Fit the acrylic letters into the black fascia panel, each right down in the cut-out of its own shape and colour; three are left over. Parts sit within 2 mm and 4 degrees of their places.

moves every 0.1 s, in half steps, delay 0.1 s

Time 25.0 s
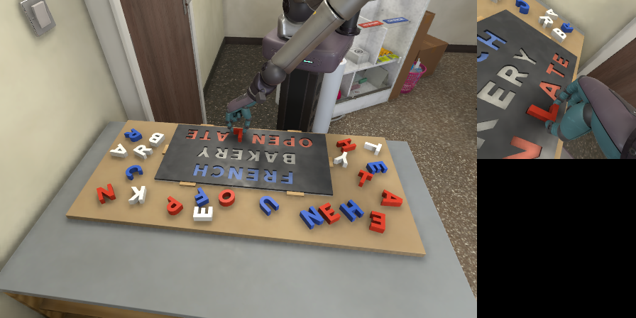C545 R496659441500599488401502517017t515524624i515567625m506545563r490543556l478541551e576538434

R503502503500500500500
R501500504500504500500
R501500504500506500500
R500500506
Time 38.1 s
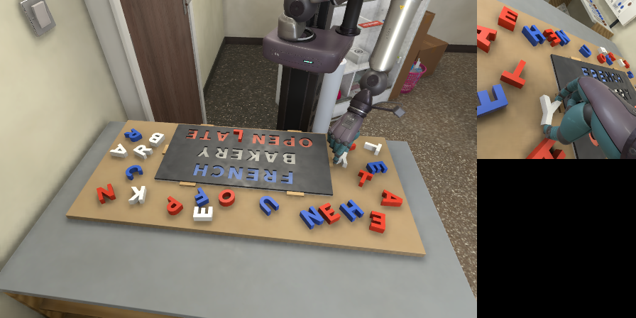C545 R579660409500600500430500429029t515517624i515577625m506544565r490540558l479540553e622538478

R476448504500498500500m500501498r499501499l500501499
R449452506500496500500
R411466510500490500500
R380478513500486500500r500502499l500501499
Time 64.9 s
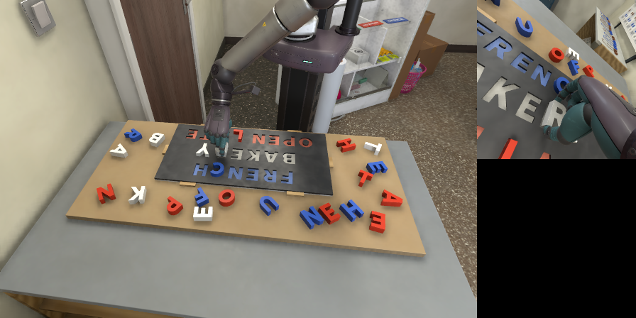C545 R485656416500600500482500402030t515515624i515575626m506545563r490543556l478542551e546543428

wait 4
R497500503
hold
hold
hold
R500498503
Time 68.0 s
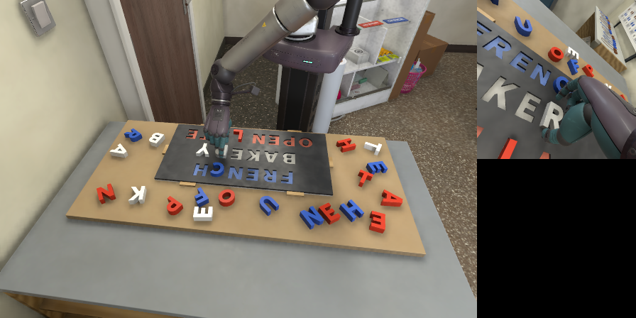C545 R484655416500600500481500402039t515509625i515584626m506543570r490541561l479540556e546543428

R419478527500514500500m500500503r500500502l500500502e448500504
R391488533500518500500r500500502e426516503
R373494540500522500500r500500502e412526503
R364498540500524500500r500500502l501500501e405530507
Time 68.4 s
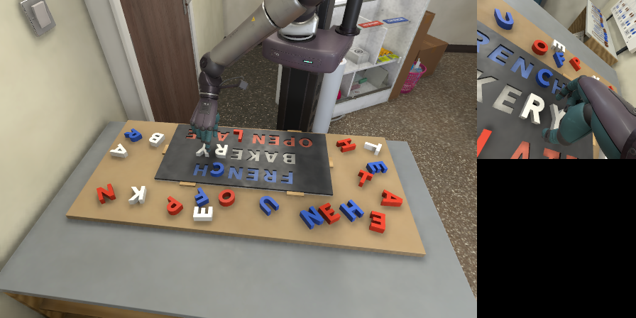C545 R472652420500600500474500403039t515510625i515584626m506543574r490541564l478539558e540542429

R364498542500524500500l501500501e404532511
R361500542500524500500e405534516
R363498544499524501500e407534520
R361498542499524501500e408536524
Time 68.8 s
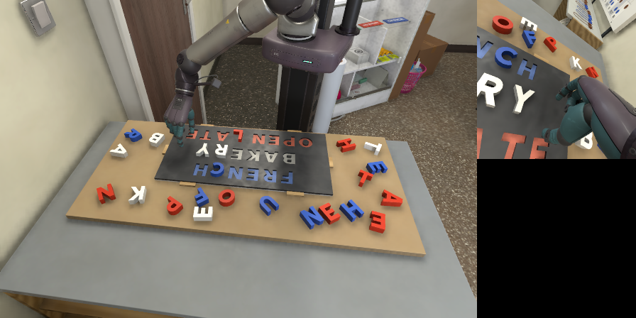C545 R451652426501600500462500408039t515510625i515584626m506543574r490541566l479539559e526547430

R364498542499524501500e411538527
R363500541500524500500
R363498541500524500500
R366498541501524501500
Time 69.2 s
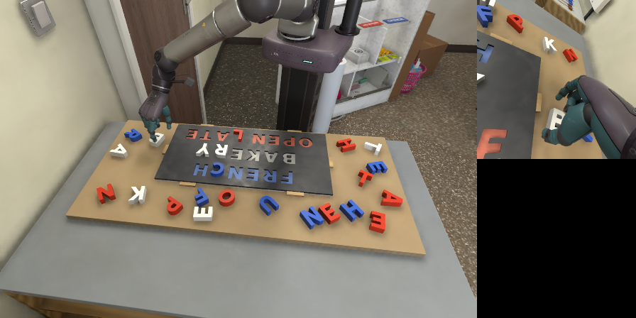C545 R426652433501600500449500414039t515510625i515584626m506543574r490541566l479539559e508554436

R376502540500522503500
R390508534500520503500
R414514527499514501500
R438516520499510501500
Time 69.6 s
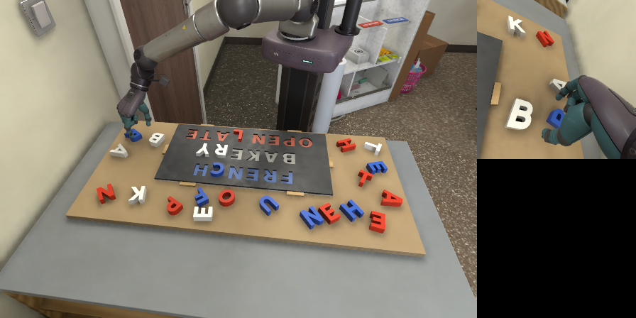C545 R407653438500600500440500420039t515510625i515584626m506543574r490541566l479539559e496560442

R465514513
hold
hold
hold
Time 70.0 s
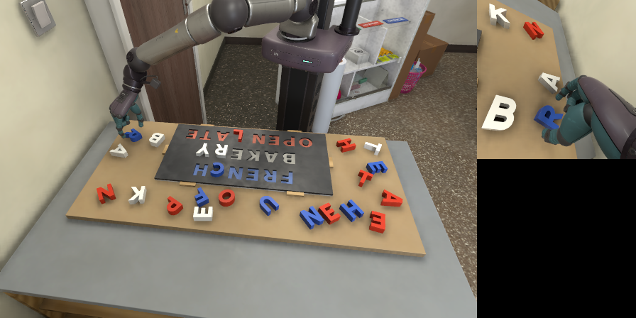C545 R403655439500600500438500422039t515510625i515584626m506543574r490541566l479539559e493562444

R501498501500502500500
hold
hold
hold
hold
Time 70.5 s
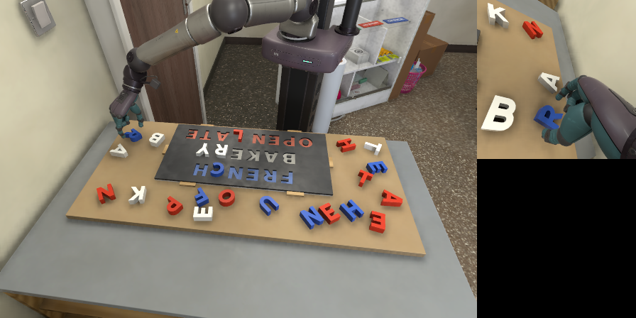C545 R403655439500600500437500422039t515510625i515584626m506543574r490541566l479539559e493562444

hold
R503498500
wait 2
R503506500t500504500i500496500
R503514500e501516496
R503520500t500504500i500496500
R501522501t500504500i500495500
R501520501i500495500
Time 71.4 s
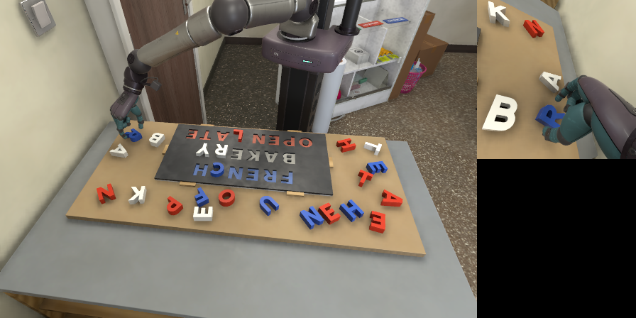C545 R403657439500600500437500422033t515513625i515580626m506543574r490541566l479539559e493564444

R501518501t500504500i500494500
R501512501t500504500i500494500
Rt500504500i500494500
Rt500504500i500494500
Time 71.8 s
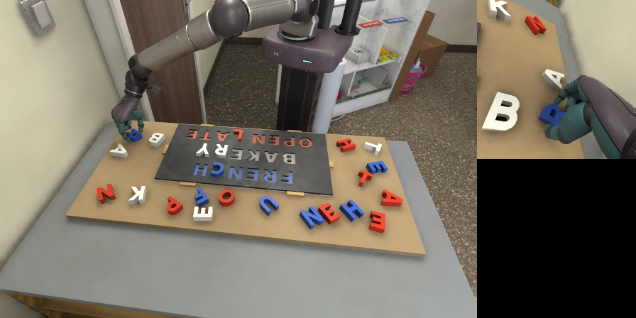C545 R403660439500600500437500422025t515518625i515573626m506543574r490541566l479539559e492566444

Rt500505500i500493500
Rt500502499i500496499
Rt501507499i501492498m500500499r500500499l500500499
Rt501513497i502488496m500500497r500500497l500500497
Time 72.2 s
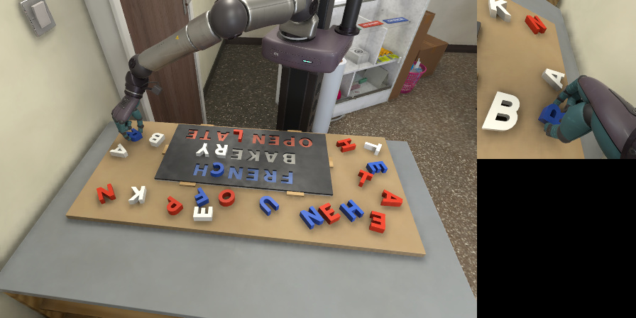C545 R403660439500600500437500422022t515519624i515569626m506543574r490541566l479539559e492566444

Rt501514497i502488496
Rt501515497i502487497m500500497r500500497l501501497
Rm500500497r500500497
R501494501m500500497l501501498
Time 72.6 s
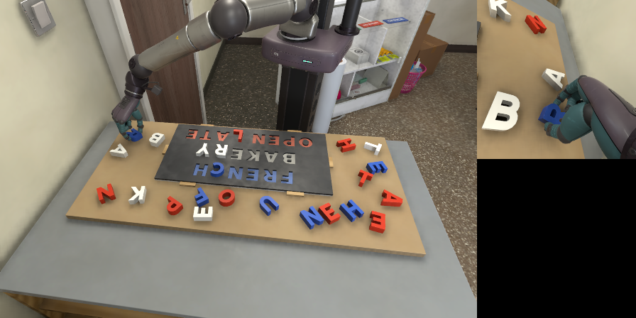C545 R403660439500600500437500422020t515521624i516568625m507543570r490541561l479540555e492566444

R501476501m500500497r500500497l500500498
R506454500
R523448492500504500500m500500497r500501497l500500498
R549454482501510501500
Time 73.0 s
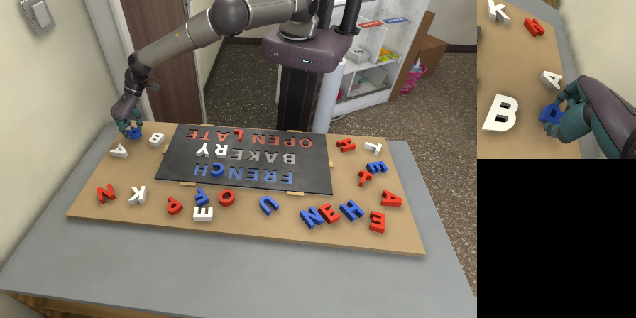C545 R404655439500600500437500423020t515521624i516568626m507543566r490541558l479540553e494563443

R583466465500520500500m500500497r500501498l500501498
R613476452500528500500e615448436
R632486445500532500500e634452434
R640492442500534500500m500502499r500501499e644456441
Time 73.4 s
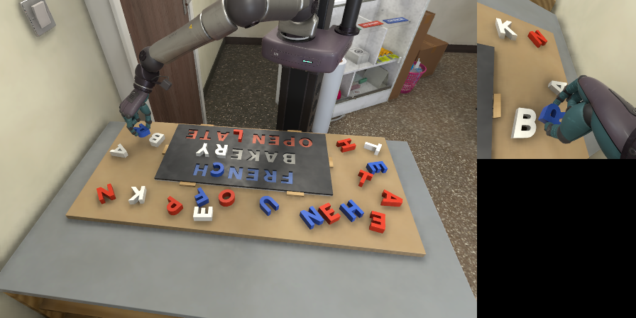C545 R416651434500600499429500430020t515521624i516568626m507543564r490542557l478541551e503556438

R643496442500534500500e647456452
R643498442501534499500e646458465
R643500442501534499500e644458477
R643500442501534499500e640454490
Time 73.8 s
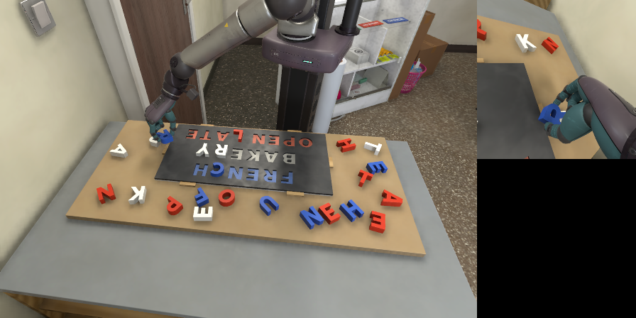C545 R441650423500600500416500446021t515521624i516568626m507545563r490543556l478541551e532547428

R643500442500534500500
R641498443500534500500
R641500443500536500500
R640500442501536499500
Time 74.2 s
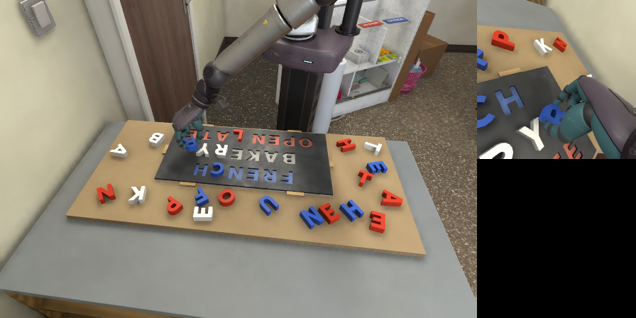C545 R463651413500600499407500463021t515521624i516568626m507545563r490543556l478541551e551538430

R639500441500534500500e486398562
R637494439500532500500e477416557
R640494439501532501500e492446540
R640494442500534500500e508470523
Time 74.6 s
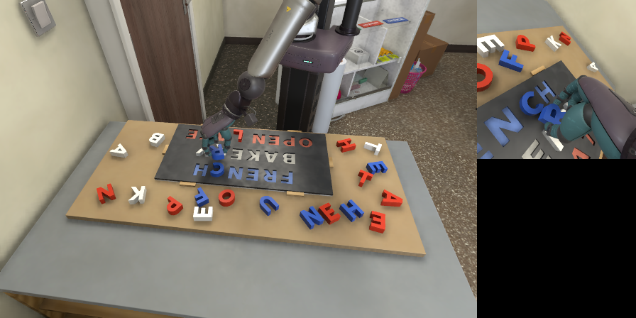C545 R482651405500600499402500479021t515521624i516568626m507545563r490543556l478541551e551527437

R637498448501534499500t502514498
R629498450501532499500
R616502458501528499500
R602506460501524499500
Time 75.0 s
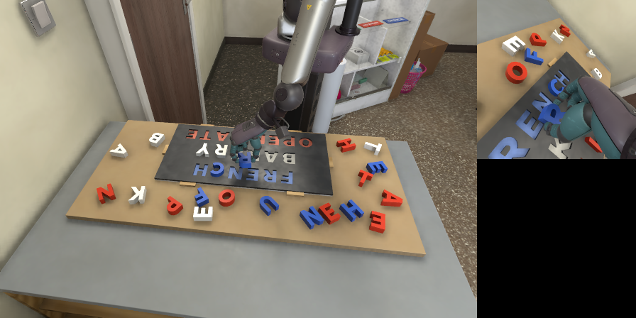C545 R503651396499600500400499497021t515521625i516568626m507545563r490543556l478541551e553523439

R582510469501520499500
R565516475500518500500
R548520483500512500500
R533524490500508500500
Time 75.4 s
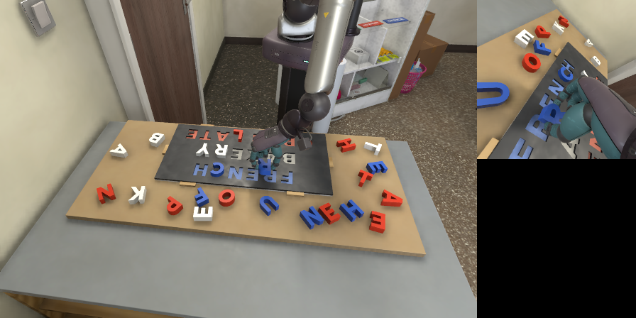C545 R517652390500600500400500508021t515521625i516568626m507545563r490543556l478541551e558526437

R520522494
R511516497
R504510499499502499500
hold
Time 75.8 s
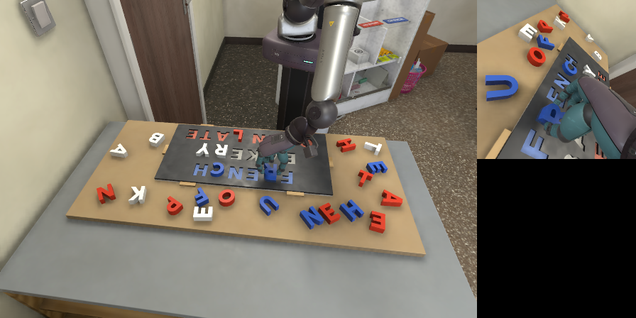C545 R520656389500600500401500511021t515521625i516568626m507545563r490543556l478541551e561530435

hold
R500498503500500500500
hold
hold
R500502503
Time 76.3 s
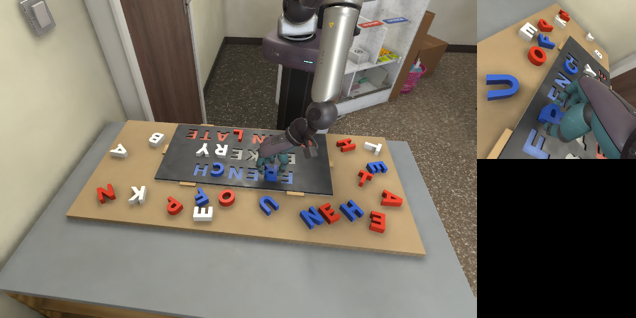C545 R520656389500600500401500511021t515521625i516568626m507545563r490543556l478541551e561530435

R499504504
R499508504
R499510504e493508493
R499512504
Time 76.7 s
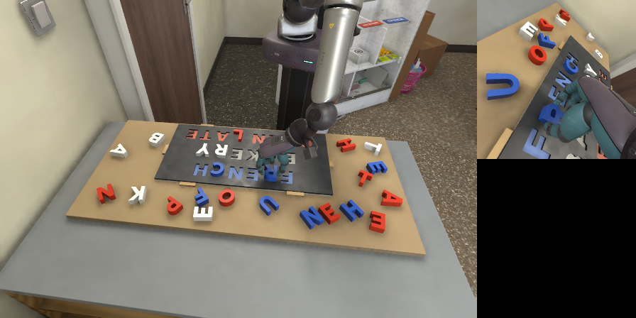C545 R520657389500600500401500511021t515521625i516568626m507545563r490543556l478541551e561531435

R499512501
hold
hold
R500500503
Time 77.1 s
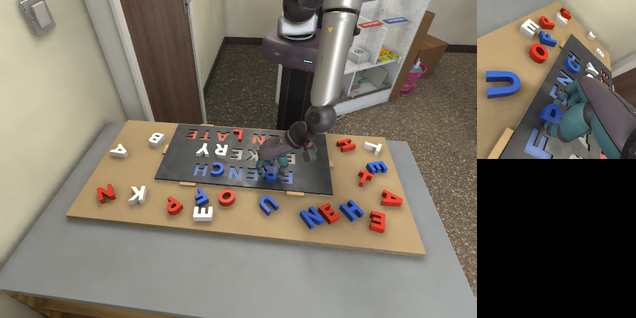C545 R520659389500600500401500511021t515521625i516568626m507545563r490543556l478541551e560532434

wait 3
R500498503t501510498i501490497
R500496503t500503499i500496499
Rt500499500i500501500
R500494503t500497500i500503500
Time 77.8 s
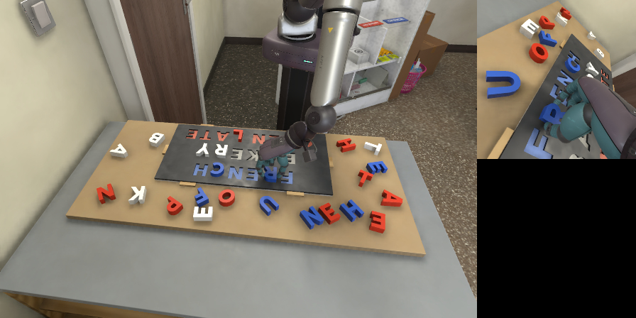C545 R520659389500600500401500511023t515520624i515569626m507545563r490543556l478541551e560532434

R500492503t500495500i500505500
R499488501t500485500i500518500m500499505r500500503l500500503
R499476501t500488500i500516500m500498507r500499504l500499503
R496464501t500493500m500498507r500498507l501498506
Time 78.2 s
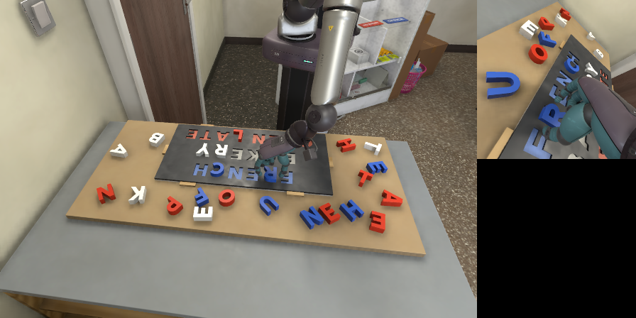C545 R520658389500600500401500511038t515510625i515582626m507544566r490542558l478541553e560531434

R482462493i500502500m500500506r500499504l500499503
R463466480500498500500m500500504r500500503l500500503
R435478460m500500503r500500502l500500502
R412488443500496500500
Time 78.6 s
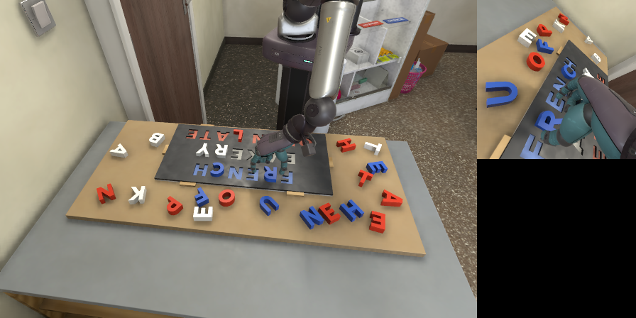C545 R517653387500600500401500510044t515506625i515587626m507543573r490541563l478540557e558528436

R397494434500494500500r500500502
R390496429r500500502l501500501
R388498428499494501500r500499501e422546479
R388498428497494500500e421552480
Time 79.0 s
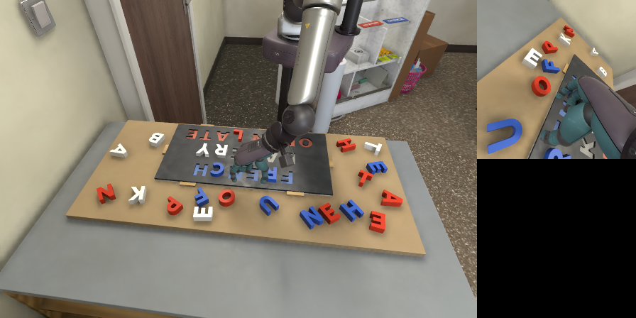C545 R502652376500600501400500508044t515506625i515587626m507543574r490541566l479540559e549533433

R388498428497494500500e421558480
R390498429500494500500e425566482
R398502435500494500500e431568484
R409508443500494500500
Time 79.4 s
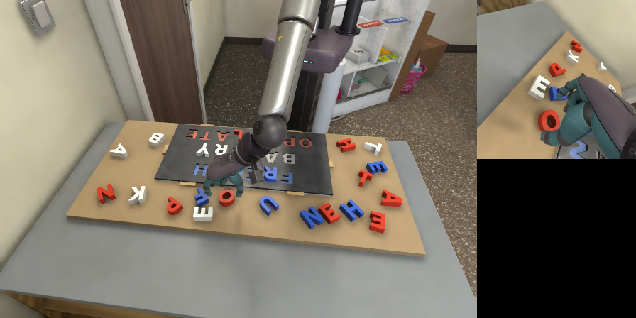C545 R484652364500600501400500505044t515506625i515587626m507543574r490540566l479540559e537541430

R429514458
R449516469
R470512482497498500500
R484506493
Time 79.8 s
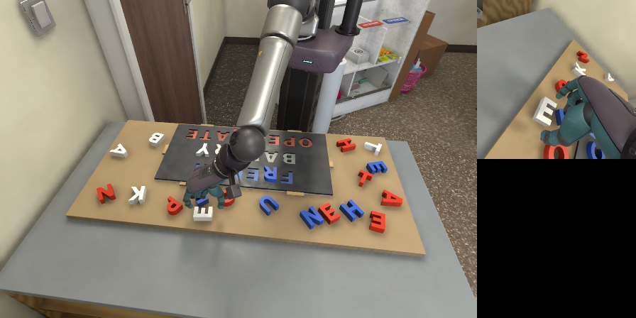C545 R473654357500600501400500502044t515506625i515587626m507543574r490540566l479540559e528553427

hold
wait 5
R497498503
hold
hold
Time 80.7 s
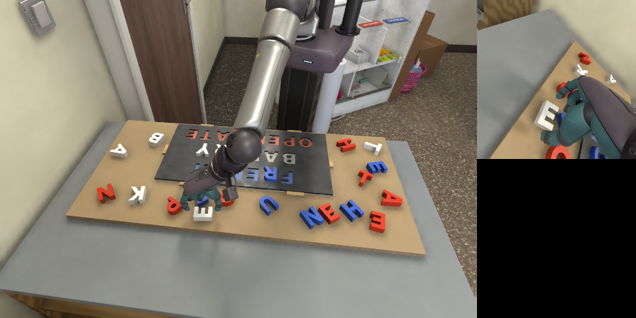C545 R472655356500600500400500502044t515506625i515587626m507543574r490540566l479540559e527553427

R499508504t500504500i500497500
R500516503
R500522503
R499522501t500503500i500497500
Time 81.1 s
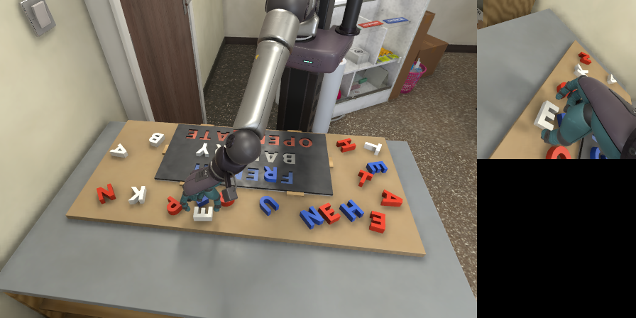C545 R472656356500600500400500502040t515509625i515585626m507543574r490540566l479540559e527555427

R499520501t500503500
R500516503t500503500i500497500
R500512503t500503500i500496500
R500506503t500503500i500496500
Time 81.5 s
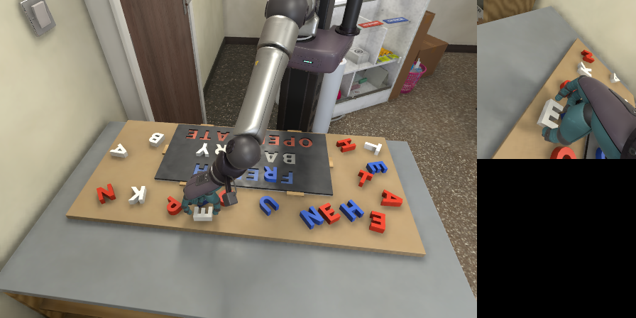C545 R472659356500600500400500502035t515512625i515582626m507543574r490540566l479540559e527557426

Rt500504500i500495500
Rt500504500i500495500
Rt500500499i500498500
Rt500505499i500494499m500500499
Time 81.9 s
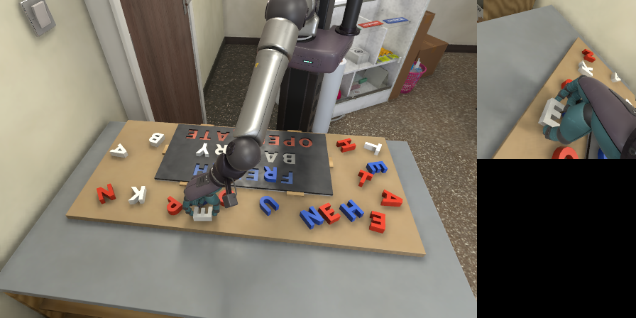C545 R472660356500600500400500502030t515515625i515577626m507543574r490540566l479540559e527558426

Rt501510499i501489498m500500497r500500497l500500498
Rt501514499i501487498
Rm500500497r500500497l500500497
Rt501515498i502487498m500500497r500500497
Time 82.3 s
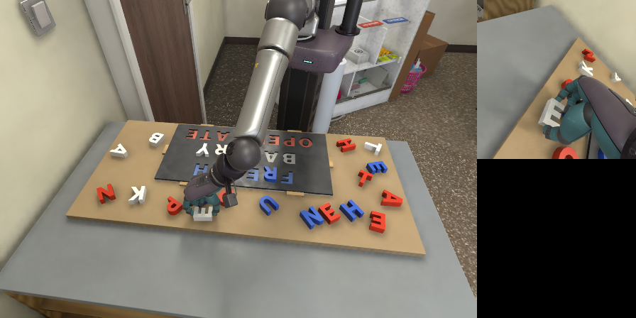C545 R472660356500600500400500502029t515516624i515576625m507543571r490540563l479540557e527558426

R500494503i502486498m500500497r500500497l501501498
R500476503m500500497r500500497l501501498
R500454506500498500500
R503446514500492500500m500500497r500501497l500500498
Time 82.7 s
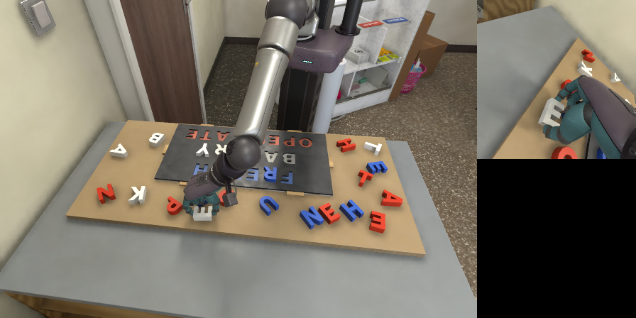C545 R472658356500600500400500502029t515516624i516576626m507543567r491540560l479541554e527555427

R510452527500484500500
R516466544500472500500m500500497l500500498
R521476558500460500500
R525486568500454500500m500501498r499501499l500501499
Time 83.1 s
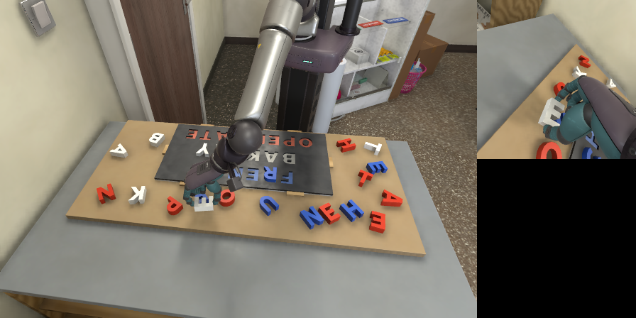C545 R474652361500600500401500489029t515516624i516576626m507543564r491541557l479541552e529544430

R527492572500450500500e517424534
R528496574500450500500e521436530
R528498574500450500500t501514498m500501500r500502499e528446525
R531500574500450500500
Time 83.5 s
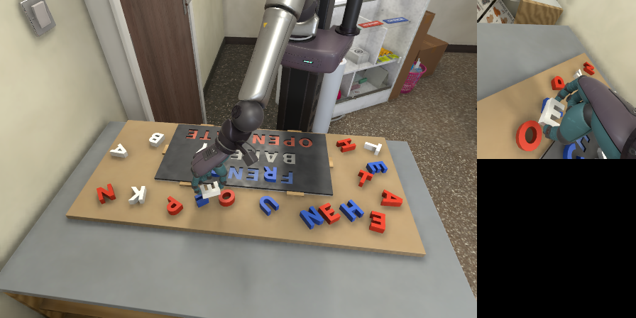C545 R478651372499600500407499463029t515516624i516576626m507544563r490542556l478542551e533532435

R530500575501450499500
R531502576501450499500
R530500578500450497500
R531500576500450497500
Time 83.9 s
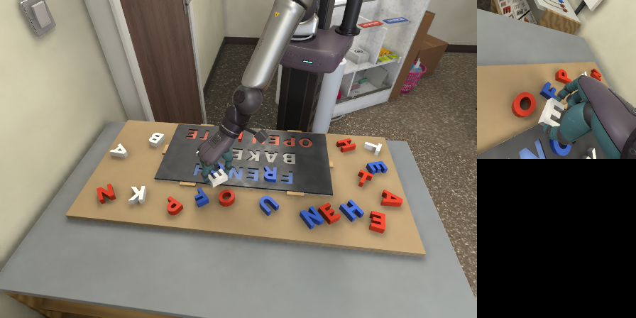C545 R482651382499600500419500442029t515516624i516576626m507545563r490543556l478542551e541529436

R531494574499450499500e613550475
R528492571500450500500e576542483
R525494571500450500500e549534487
R525496571500450500500e523522492
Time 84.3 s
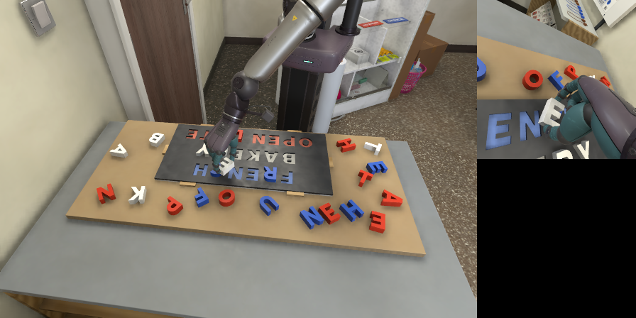C545 R487651393500600501437501422029t515516624i516576626m507545563r490543556l478542551e560536432

R527498572499450499500e504516493
R527496569497452500500
R527498566499454499500
R523500559499458499500
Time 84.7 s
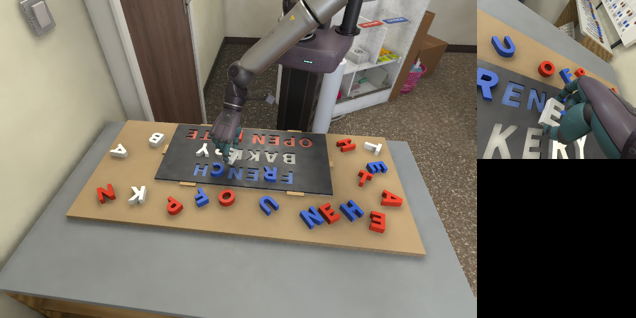C545 R491651404500600500461500408029t515516624i516576626m507545563r490543556l478542551e563539431

R518504552500464500500
R516510544500470500500
R513516535500476500500
R510522527499482499500e486528486
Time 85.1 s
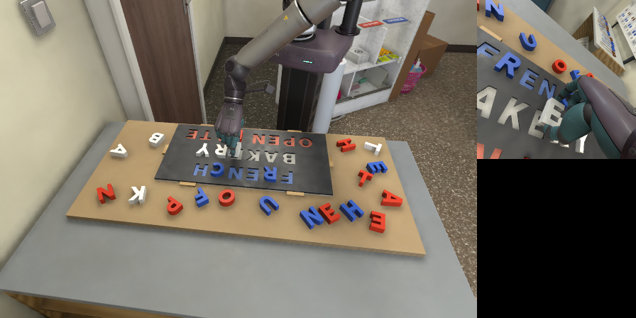C545 R494652412500600500479500402029t515516624i516576626m507545563r490543556l478542551e560540430

R506524520500488497500
R503522514
R501516507500496500500
R501510504
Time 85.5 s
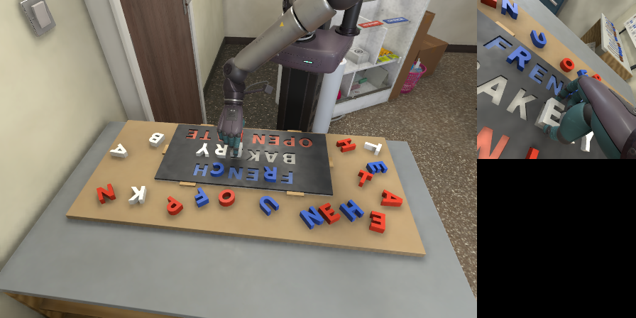C545 R495655415500600500486500401029t515516624i516576626m507545563r490543556l478542551e558544428

hold
R500502503
hold
hold
hold
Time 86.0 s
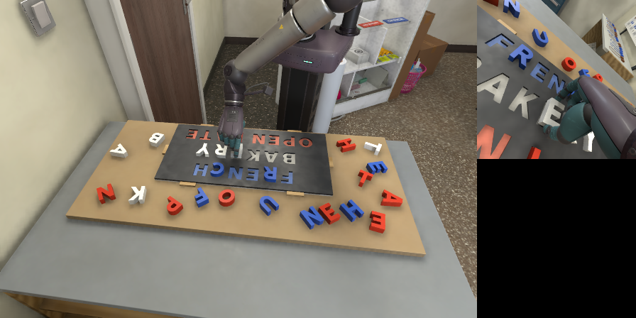C545 R495656415500600500487500401029t515516624i516576626m507545563r490543556l478542551e557545427

R499502504
R497504503500502500500
R497508503
R499510501
R500512503
